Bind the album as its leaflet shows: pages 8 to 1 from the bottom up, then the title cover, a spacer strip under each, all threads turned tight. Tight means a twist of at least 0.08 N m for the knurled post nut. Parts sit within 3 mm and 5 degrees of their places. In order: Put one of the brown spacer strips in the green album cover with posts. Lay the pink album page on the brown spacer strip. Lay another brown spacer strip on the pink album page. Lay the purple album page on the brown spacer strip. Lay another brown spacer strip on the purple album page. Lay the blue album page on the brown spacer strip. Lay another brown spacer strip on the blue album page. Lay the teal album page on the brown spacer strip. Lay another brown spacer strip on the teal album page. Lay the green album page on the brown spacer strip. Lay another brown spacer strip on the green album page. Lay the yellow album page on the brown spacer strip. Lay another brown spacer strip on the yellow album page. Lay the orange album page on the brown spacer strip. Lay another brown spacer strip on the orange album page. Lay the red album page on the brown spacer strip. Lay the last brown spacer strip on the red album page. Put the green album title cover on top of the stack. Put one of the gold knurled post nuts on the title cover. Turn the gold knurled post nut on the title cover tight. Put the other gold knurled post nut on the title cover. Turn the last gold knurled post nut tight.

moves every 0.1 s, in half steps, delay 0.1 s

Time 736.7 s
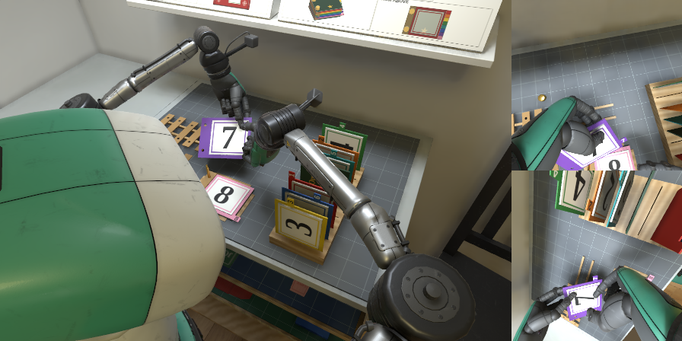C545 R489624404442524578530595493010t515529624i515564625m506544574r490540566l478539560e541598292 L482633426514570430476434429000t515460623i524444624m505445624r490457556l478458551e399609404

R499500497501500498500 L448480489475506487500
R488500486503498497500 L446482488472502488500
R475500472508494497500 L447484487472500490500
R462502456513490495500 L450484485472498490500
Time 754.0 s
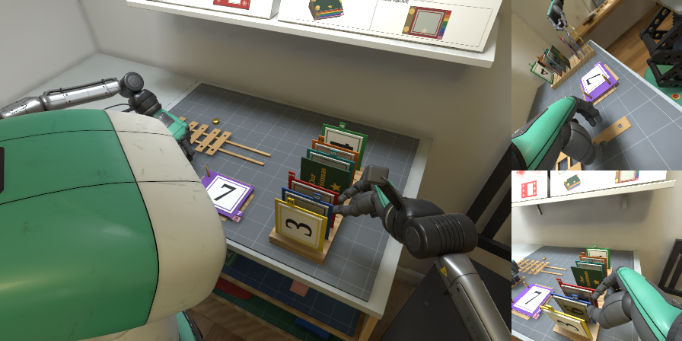C545 R534624350441574533549500587005t515533625i515561626m506544574r490540566l479539560e557602228 L437656420499600501413499549034t515478624i524429625m506429625r490459566l478461559e361592376

R497502501
hold
hold
hold
Lt500504501i500494502m500504498
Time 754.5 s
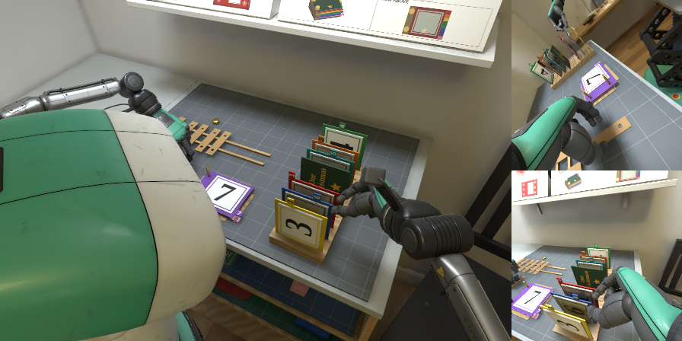C545 R533625350441574533549500587005t515533625i515561626m506544574r490540566l479539560e557603228 L437656420499600501413499549034t515478624i524429625m506429625r490459566l478461559e361592376

Lt499514502i497483503m499516487
Lt500526501i496474501m499526469
Lt500528498i495472497m500523460
Lt501522497i494481496m501511468
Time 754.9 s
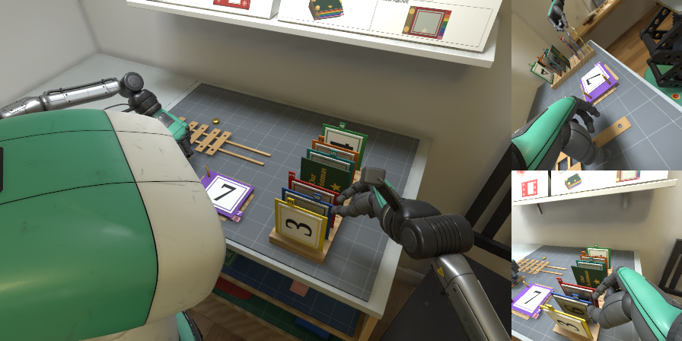C545 R533625350441574533549500587005t515533625i515561626m506544574r490540566l479539560e557603228 L437656420499600501413499549052t515496626i521408627m505450604r490459566l478461559e361592376

Lm501501481
Lt500505499m500500490
hold
Lt500498501i500503501m500501497
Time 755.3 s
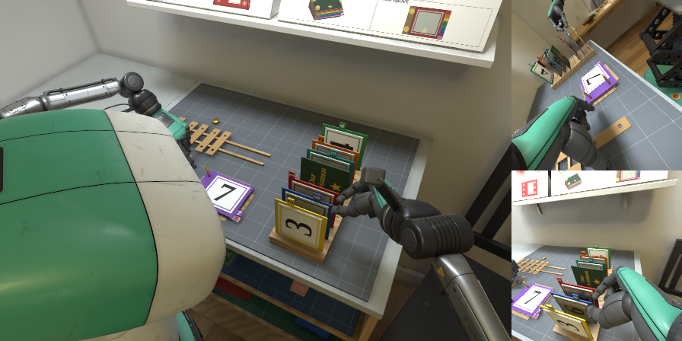C545 R533625350441574533549500587005t515533625i515561626m506544574r490540566l479539560e557603228 L437656420499600501413499549072t515512623i516394624m506456575r490459566l478461559e361592376

Lt500492502i499508502
Lt500487501i499511501
Lt500488501i500512501
Lt500491498i500511495
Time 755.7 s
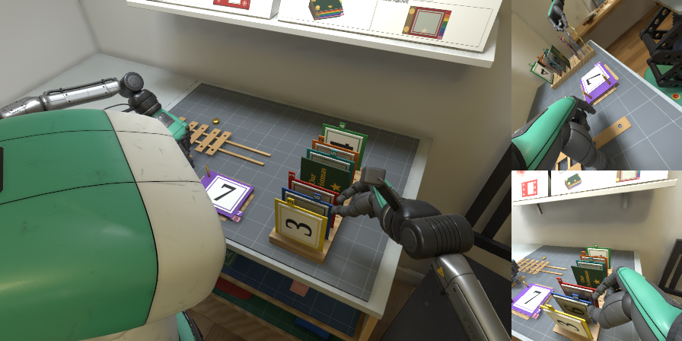C545 R533625350441574533549500587005t515533625i515561626m506544574r490540566l479539560e557603228 L437656420499600501413499549057t515502625i515404626m506456574r490459566l478461559e361592376

Lt500492493i500512488
Lt500489486i501512483
Lt500489484i501510487
Lt501490488i502510493
